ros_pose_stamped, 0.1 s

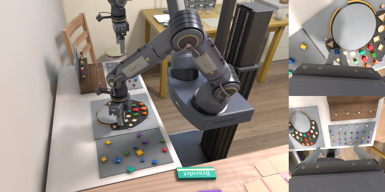R 408 -178 1034, 0 0 -100, 0 -100 0, 110. L 473 134 831, 0 0 -100, -56 -83 0, 16. Camera 555 830 1497, -21 -77 -61, -97 26 0
right_pose: {position: {x: 0.4081, y: -0.1784, z: 1.0345}, orientation: {x: -1.000, y: 0.000, z: 0.001, w: 0.000}}
right_gripper: {position: 0.1100}
left_pose: {position: {x: 0.4727, y: 0.1343, z: 0.8310}, orientation: {x: -0.955, y: 0.296, z: 0.000, w: 0.002}}
left_gripper: {position: 0.0162}

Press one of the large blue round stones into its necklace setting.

right_pose: {position: {x: 0.4083, y: -0.1786, z: 1.0343}, orientation: {x: -1.000, y: 0.000, z: 0.001, w: 0.000}}
left_pose: {position: {x: 0.4726, y: 0.1346, z: 0.8290}, orientation: {x: -0.955, y: 0.295, z: 0.000, w: 0.002}}
left_gripper: {position: 0.0000}
